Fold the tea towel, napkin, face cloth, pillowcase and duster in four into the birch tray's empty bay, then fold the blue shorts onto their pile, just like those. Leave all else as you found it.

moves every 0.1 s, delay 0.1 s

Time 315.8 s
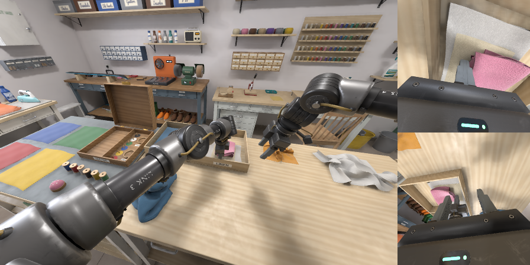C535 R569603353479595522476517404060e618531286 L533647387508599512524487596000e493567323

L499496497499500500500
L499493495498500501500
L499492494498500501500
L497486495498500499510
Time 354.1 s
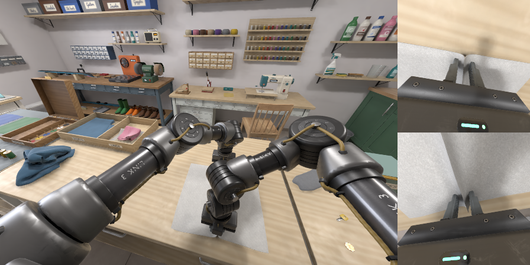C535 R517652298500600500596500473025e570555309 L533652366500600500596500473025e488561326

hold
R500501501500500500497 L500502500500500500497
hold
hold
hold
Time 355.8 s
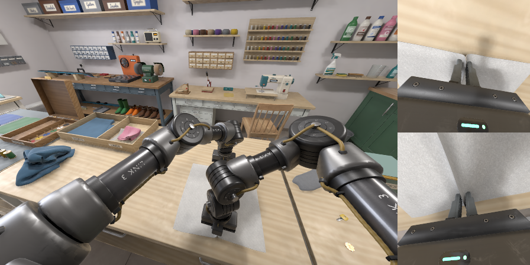C535 R517652298500600501596500473011e570555309 L533652366500600500596500473010e489561326

R500501500500499500497 L500502500500500500497
hold
R500501500500500500503 L500501500500500500503
hold
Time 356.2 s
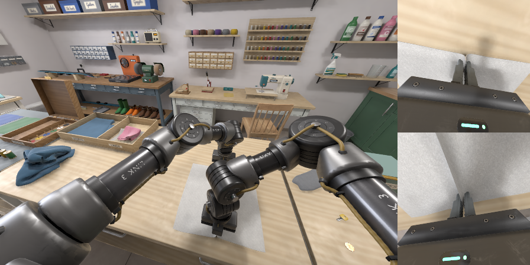C535 R517652298500600501596500474006e570555309 L533652366500600500596500473006e489561326

R500501500499500500497 L500502500500500500497
R500501500499500500497 L500502500500500500497
R500501500500500500500
R500501501500500500504 L499501500500500500504
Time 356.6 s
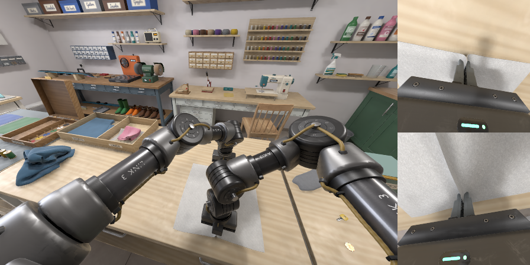C535 R517652298500600500596500473003e570555309 L533652366500600500596500473003e489561326

R500501501500500500495 L499501500500500500495
hold
R500501500
hold
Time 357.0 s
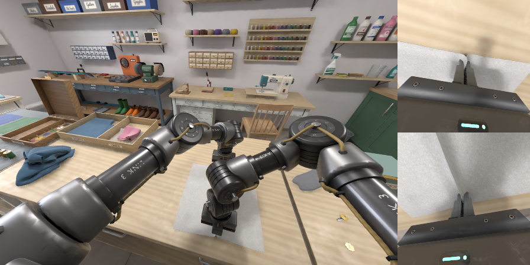C535 R517652298500600500596500473003e570555309 L533652366500600500596500473003e488561326

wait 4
R499487500e500485499 L502487500500500499500
R498472500 L503472500499500498500
R496462500500499500500 L503462500499500497500
R497461499 L503461498499499497500
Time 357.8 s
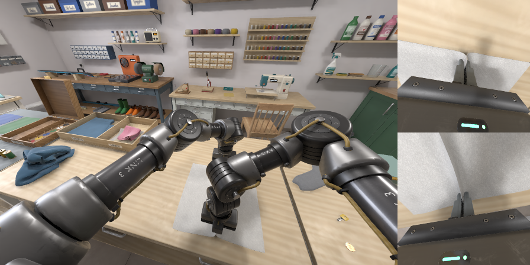C535 R517648297500600500596500473003e570550308 L533648366501600500596499473003e487557326

R503465498500499499500 L506465498499499496500
R508468498 L509468498498499494500
R512471497499499498500 L511471498498500493500
R513471497499499498500 L511471498498499493500
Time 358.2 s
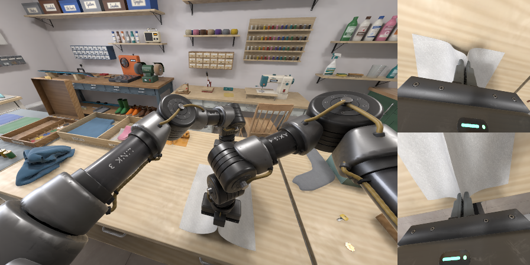C535 R518633297500600501597500474003e572539306 L536634365507600498596493474003e483548328

R512471497499499498500 L510471497498499493500
R513472496499499498500 L510471497498499492500
R516476496e514476488 L515474496498500492500
R520479495500500498500e515472485 L520479495498500493500
